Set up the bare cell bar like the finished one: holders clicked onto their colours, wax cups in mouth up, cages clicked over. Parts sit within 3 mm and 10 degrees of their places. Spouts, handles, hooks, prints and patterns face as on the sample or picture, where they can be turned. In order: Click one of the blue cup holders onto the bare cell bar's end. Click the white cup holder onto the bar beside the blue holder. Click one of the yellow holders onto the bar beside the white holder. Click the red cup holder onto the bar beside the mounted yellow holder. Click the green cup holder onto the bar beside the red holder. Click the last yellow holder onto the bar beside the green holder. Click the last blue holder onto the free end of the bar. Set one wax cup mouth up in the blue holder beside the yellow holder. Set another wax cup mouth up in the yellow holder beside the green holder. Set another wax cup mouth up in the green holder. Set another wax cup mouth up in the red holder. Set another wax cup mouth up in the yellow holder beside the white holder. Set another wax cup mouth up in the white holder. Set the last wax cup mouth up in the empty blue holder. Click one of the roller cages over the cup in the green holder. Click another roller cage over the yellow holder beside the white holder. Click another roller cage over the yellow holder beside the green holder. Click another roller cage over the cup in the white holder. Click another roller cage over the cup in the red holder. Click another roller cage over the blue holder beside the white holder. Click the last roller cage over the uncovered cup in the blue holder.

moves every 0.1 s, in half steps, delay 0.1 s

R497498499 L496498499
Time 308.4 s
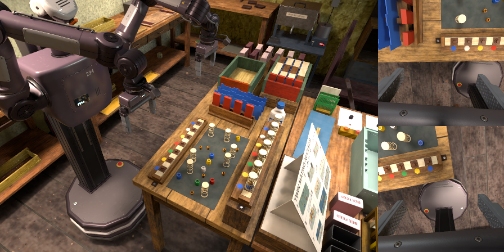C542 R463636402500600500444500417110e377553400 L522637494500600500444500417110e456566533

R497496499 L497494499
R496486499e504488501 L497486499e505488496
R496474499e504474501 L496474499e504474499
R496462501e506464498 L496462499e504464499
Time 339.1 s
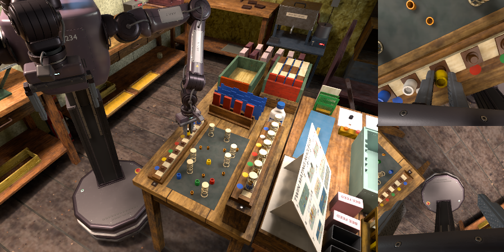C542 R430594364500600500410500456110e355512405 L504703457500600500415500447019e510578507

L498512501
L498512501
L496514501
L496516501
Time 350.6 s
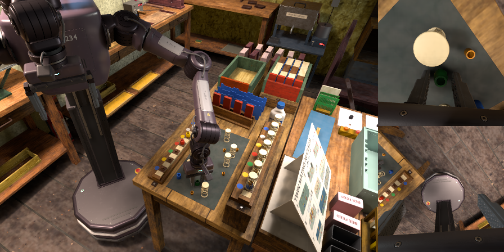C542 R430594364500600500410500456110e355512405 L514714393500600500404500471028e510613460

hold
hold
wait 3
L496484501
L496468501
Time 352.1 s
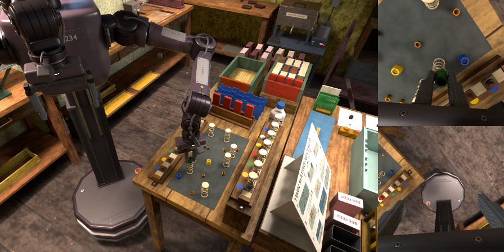C542 R430594364500600500410500456110e355512405 L503693411500600500404500471020e515600482

L445528585
L450540575
L462536556
L476526536
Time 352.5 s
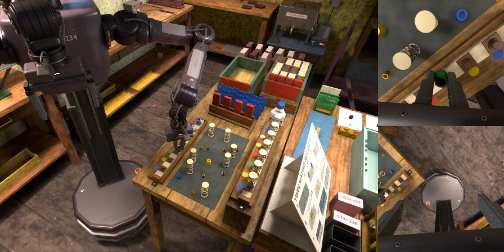C542 R430594364500600500410500456110e355512405 L492699429500600500404500471019e514597492

L489512517
hold
hold
hold
L498504501
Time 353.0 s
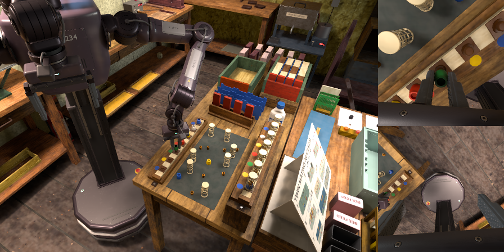C542 R430594364500600500410500456110e355512405 L490702432500600500404500471019e514597493

L498508501
L498510501
L498512501
L498512501
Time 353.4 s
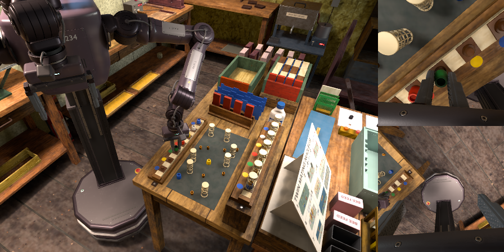C542 R430594364500600500410500456110e355512405 L490704432500600500404500471019e514598492

L498512501
L496514501
L496516501
hold
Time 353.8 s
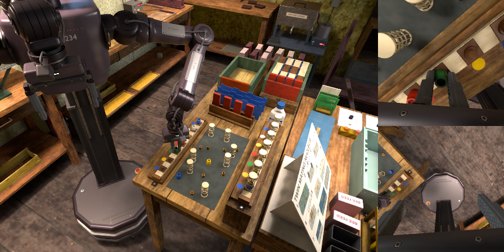C542 R430594364500600500410500456110e355512405 L490706432500600500404500471019e514599492

hold
hold
L496506501
L496500501500500500513
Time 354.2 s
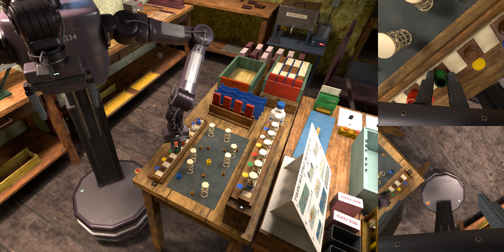C542 R430594364500600500410500456110e356512405 L490706432500600500404500471019e514599492

L496498501
hold
hold
hold
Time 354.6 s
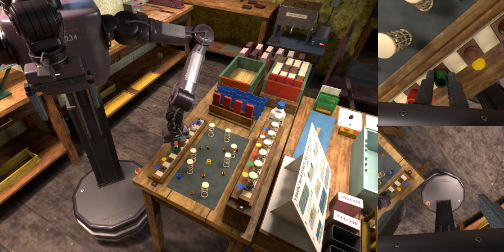C542 R430594364500600500410500456110e355512405 L490706432500600500404500471029e514599492

L498498501
L498496501
L498486501
L500472500
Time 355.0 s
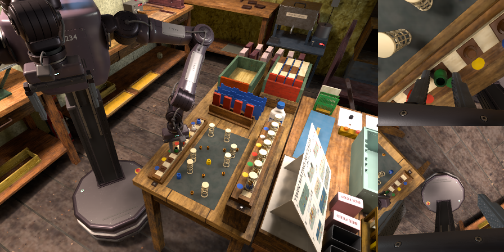C542 R430594364500600500410500456110e355512405 L490705432500600500404500471032e514598492

L508450499
L521434495
L542436487
L564448482
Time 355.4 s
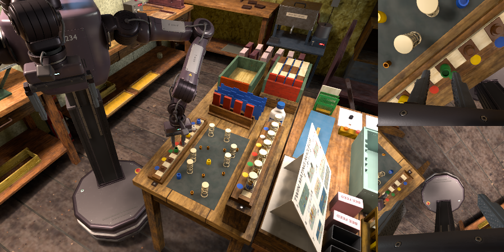C542 R430594364500600500410500456110e355512405 L494694431500600500404500471032e514594494

L581470478
L591490475
L593510474
L587526476
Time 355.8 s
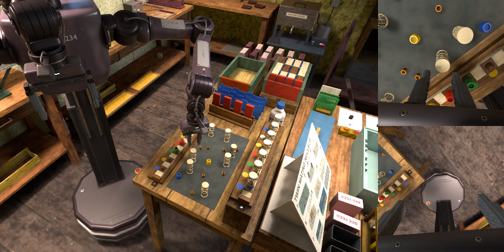C542 R430594364500600500410500456110e355512405 L513689425500600500404500471032e514592494

L569544480e505524465
L549558487e503526465
L525560493e500528470
L508556499e498526477
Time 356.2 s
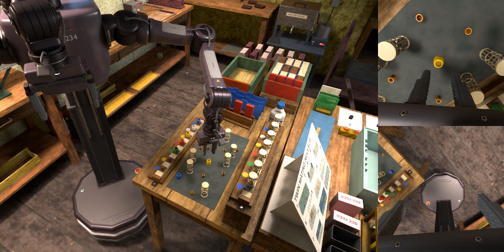C542 R430594364500600500410500456110e355511405 L527700421499600500404499471032e515597487

L501540502
L498522501
L496508501
L496502501
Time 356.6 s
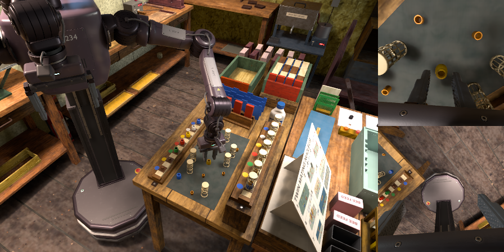C542 R430594364500600500410500456110e355511405 L528708421500600500404500471032e515601484

hold
hold
L496510501
L496522501
L499524503
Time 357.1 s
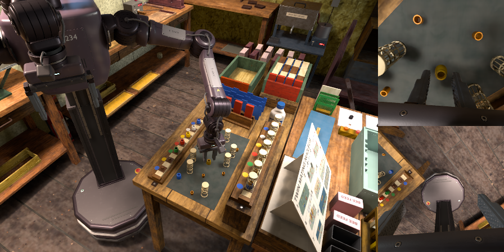C542 R430594364500600500410500456110e355511405 L527710421500600500404500471032e515602483

L498518501500500500477
L498512501
L498504501
hold
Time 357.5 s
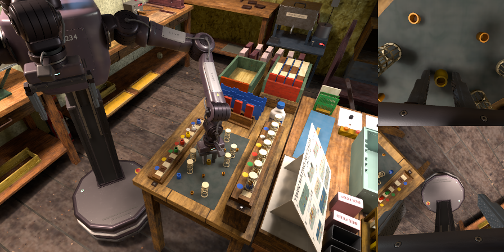C542 R430594364500600500410500456110e355511405 L528714421500600500404500471031e514604482

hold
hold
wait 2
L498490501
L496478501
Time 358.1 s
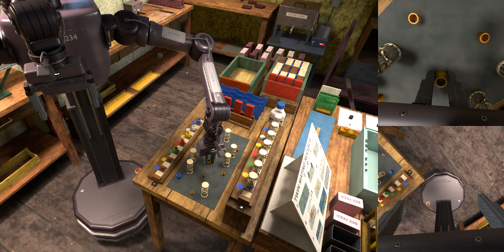C542 R430594364500600500410500456110e355511405 L528714421500600500404500471020e514604483

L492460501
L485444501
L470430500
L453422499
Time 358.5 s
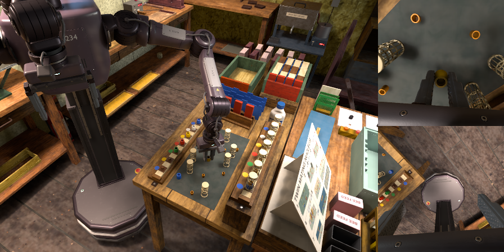C542 R430594364500600500410500456110e355511405 L526704421500600500404500471020e515599487

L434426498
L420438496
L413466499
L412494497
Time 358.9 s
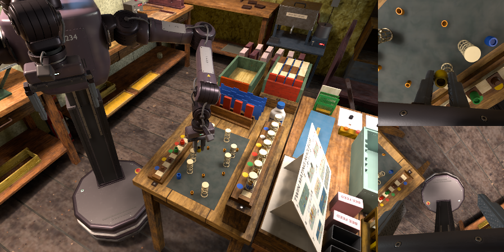C542 R430594364500600500410500456110e355511405 L511690420500600500404500471020e515595489

L412524497
L415544498
L423546497e497532467
L434540498
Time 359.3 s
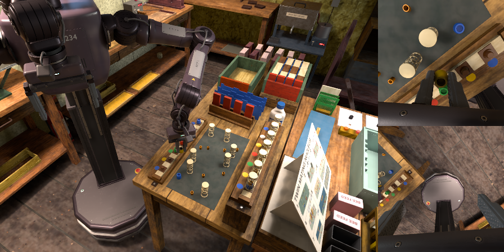C542 R430594364500600500410500456110e355511405 L492696420500600500404500471020e515602484

L454528497
L471518502
L487508500
hold
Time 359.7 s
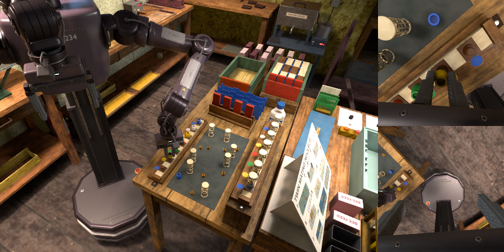C542 R430594364500600500410500456110e355511405 L483702419500600500404500471020e514605481

hold
hold
L498502501
L498506501
L498510501
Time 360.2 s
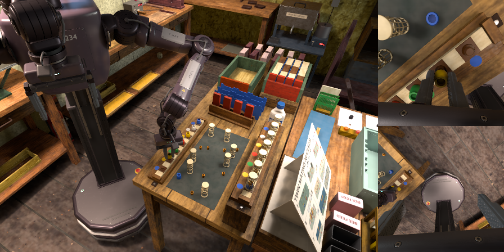C542 R430594364500600500410500456110e355511405 L483702419500600500404500471020e514606481

L498512501
L496512501
L496512501
L497516503
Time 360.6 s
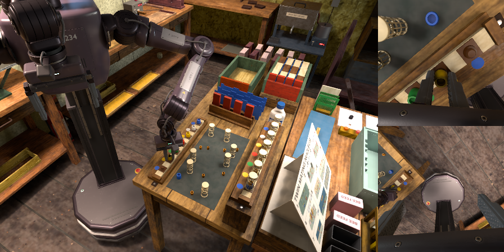C542 R430594364500600500410500456110e355511405 L483705419500600500404500471020e514606480

L497520503
hold
hold
L497506503
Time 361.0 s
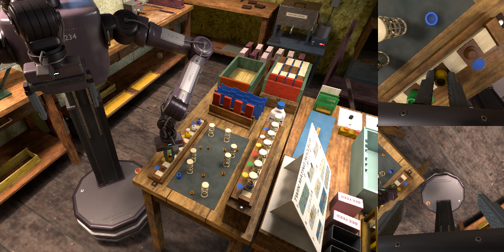C542 R430594364500600500410500456110e356511405 L483706419500600500404500471020e513607480

L497500503500500500513
L497498503
hold
hold
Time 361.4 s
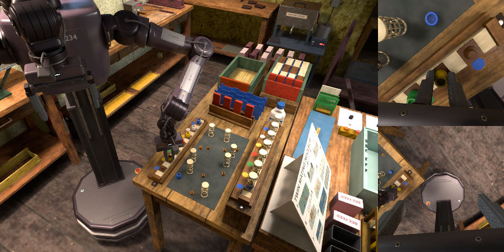C542 R431594363500600500410500456110e355511405 L483706419500600500404500471020e514607481

hold
L498498501
L498496501
L497484499
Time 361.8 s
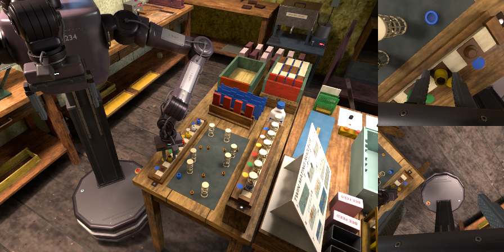C542 R430594364500600500410500456110e355511405 L483706420500600500404500471033e514607481

L499472498500502500500
L504466492500508500500
L510466482500516500500
L521484463502526499500
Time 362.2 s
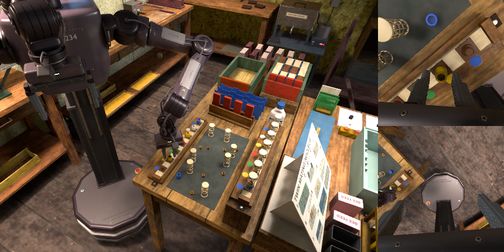C542 R430594364500600500410500456110e355511405 L484700418500600500403500475033e514605480

L530506445502534499500
L534528439500538500500
L533542442497536499500
L523538458499530498500
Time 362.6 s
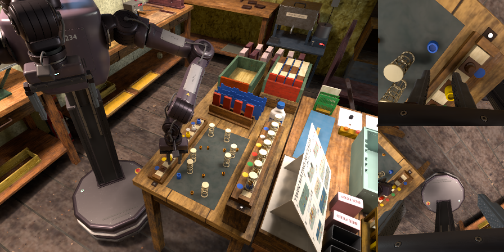C542 R430594364500600500410500456110e355511405 L490702408499600500400500498033e513608473

L513524476499522498500e496508470
L505510490
hold
L498498501500500500500
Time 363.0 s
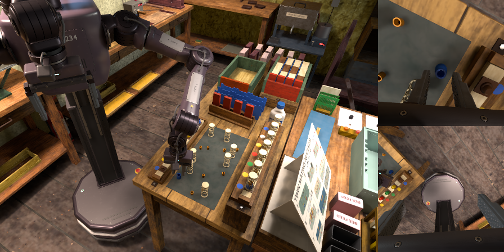C542 R430594364500600500410500456110e355512405 L494708401500600500401500514033e512610467

hold
L498500501
L496512501
L496524501
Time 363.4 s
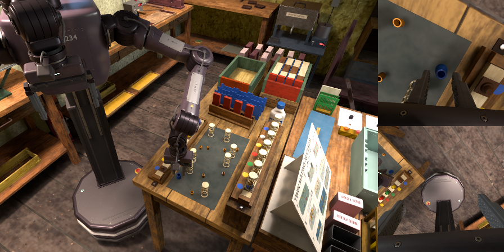C542 R430594364500600500410500456110e355512405 L494708401500600500401500514033e512611467

L496524501
L496518501500500500477
L499512503
hold
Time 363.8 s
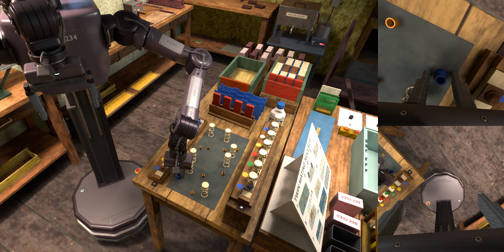C542 R430594364500600500410500456110e355512405 L494714401500600500401500514033e511613466

L498500501
hold
hold
hold
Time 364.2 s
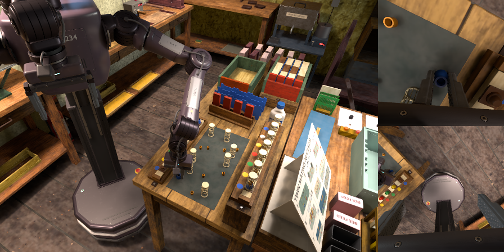C542 R430594364500600500410500456110e355512405 L494714401500600500401500514019e511613466

hold
L496486501
L491472503500496500500
L474456509500488500500
L453446516499480498500
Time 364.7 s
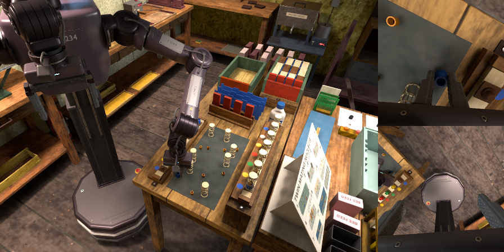C542 R430594364500600500410500456110e355512405 L492709402500600500401500510019e512611467

L435454520499474498500
L429472522500474500500
L445488517501478502500
L465496510501484502500
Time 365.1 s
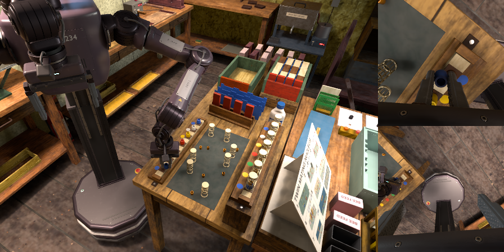C542 R430594364500600500410500456110e355512405 L479702406500600500400500492019e512612468

L483500506
hold
hold
hold
L496502501
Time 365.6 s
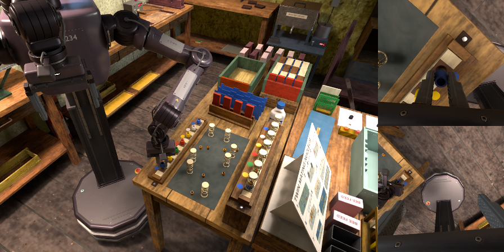C542 R430594364500600500410500456110e355512405 L477702407500600500401500488019e512612468

L496508501
L498512501
L498512501
L498512501
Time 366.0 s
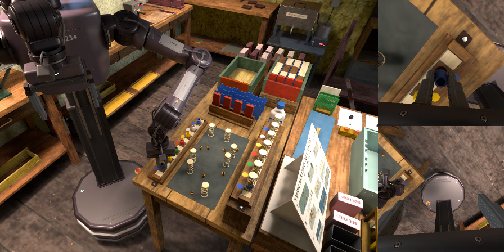C542 R430594364500600500410500456110e355512405 L477704407500600500401500488019e511613468

L498512501
L498516501
L498516501
L498516501
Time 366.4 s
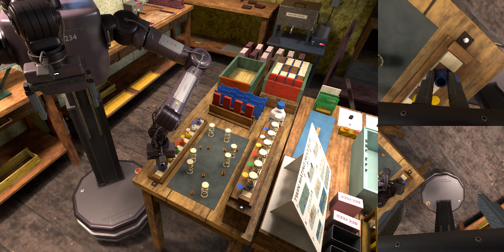C542 R430594364500600500410500456110e355512405 L477706407500600500401500489019e511614468

hold
hold
L499508503
L499500503502500499513
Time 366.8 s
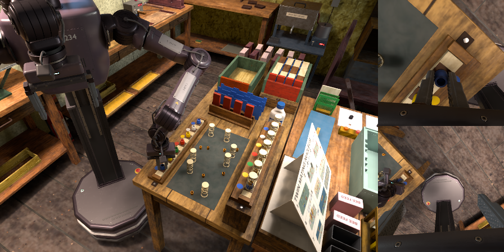C542 R430594364500600500410500456110e356512405 L477706407500600500401500489019e511614468

hold
L498498501
hold
hold
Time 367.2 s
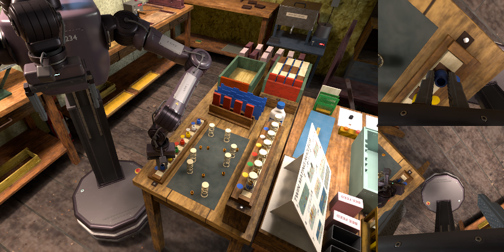C542 R430594364500600500410500456110e355512405 L477706407500600501401500489031e511614467

hold
L496496501
L496486501
L498474501499498498500e508484497
L503462497499494498500e511474494
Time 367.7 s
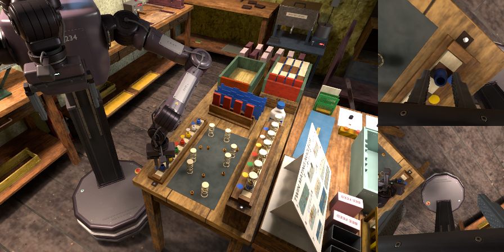C542 R430594364500600500410500456110e355512405 L477704407500600500401500488032e512612467

L510454492500488500492e512468492
L521468482501478502500e508474487
L533486474500468500500e506476481
L544494463500466500500e503478473
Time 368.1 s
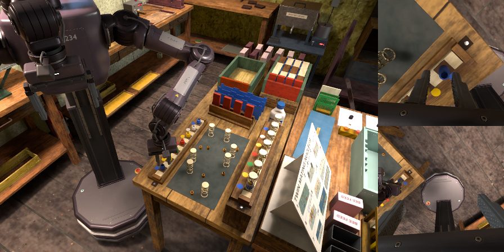C542 R430594364500600500410500456110e355511405 L480697405500600500402500479032e513607466

L554496454500466500500e501484472
L557500451500466500500e497492467
L558504452500466500500e493502468
L559516452499466498500e490510465
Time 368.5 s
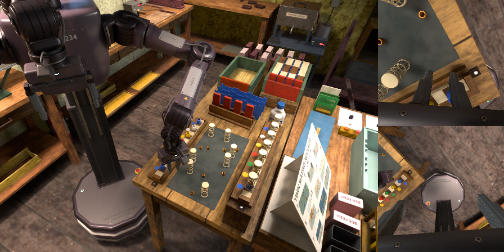C542 R430594364500600500410500456110e355511405 L491696395500600500411500454024e514603460

L556530455499466498500
L549542459499466498500
L539548467499466498500
L524538479500474500500
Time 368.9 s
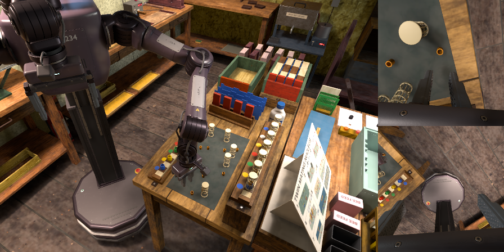C542 R430594364500600500410500456110e355512405 L505704384500600501429500429024e510608450

L513522489498482501500
L505508496497490499500
hold
hold
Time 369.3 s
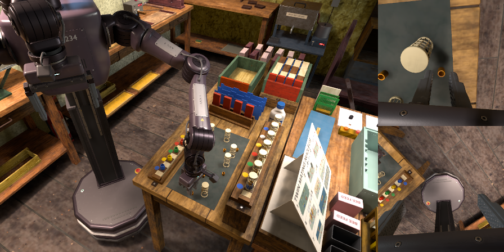C542 R430594364500600500410500456110e355512405 L508709381500600500438500421024e508610449

L498498501
L498500501
L497508499
L496514499
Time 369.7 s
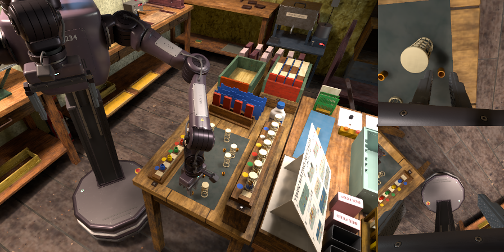C542 R430594364500600500410500456110e355512405 L509709381500600500438500421024e508610449

L496514501
L498512501500500500485
L498508501
hold
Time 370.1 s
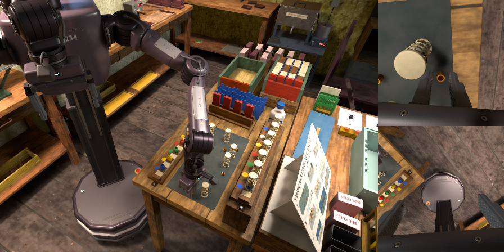C542 R430594364500600500410500456110e355512405 L508713381500600500438500421024e507612448

hold
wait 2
L498498501500500500497
hold
hold
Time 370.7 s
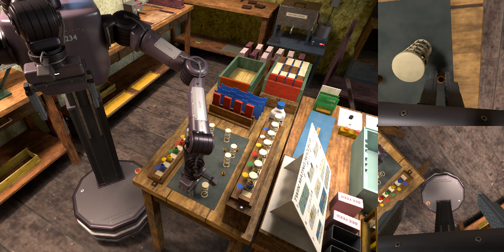C542 R430594364500600500410500456110e355512405 L508713381499600500438500421011e507612447

L490488508499502498500
L480476515
L464456530500504500500
L449442541500508500500
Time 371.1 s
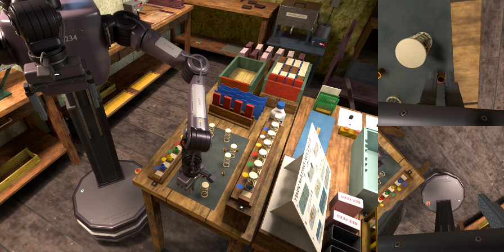C542 R430594364500600500410500456110e355512405 L506710383500600500437500422011e508611450

L437444551500510500500
L429456557500510500500e514482535
L425474558502512499500
L429488557503512501500
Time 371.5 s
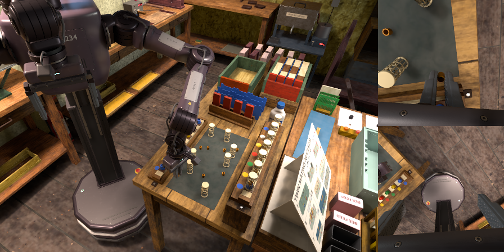C542 R430594364500600500410500456110e355512405 L492699394501600499431500427011e513606460

L434496553501510502500
L444500545500508500500
L458500532500506500500
L475498519500504500500
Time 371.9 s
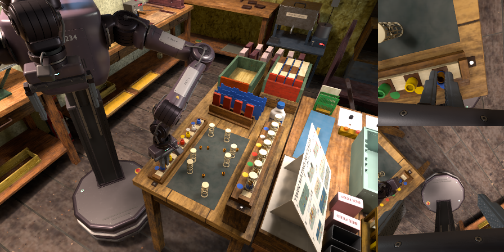C542 R430594364500600500410500456110e355512405 L478698406500600500426500433011e513607466

L488498508
hold
hold
hold
L498502501
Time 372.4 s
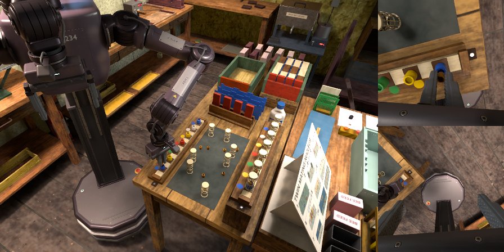C542 R430594364500600500410500456110e355512405 L477698407500600500425500433011e514607466

L498506501
L498508501
L498508501
L497508503
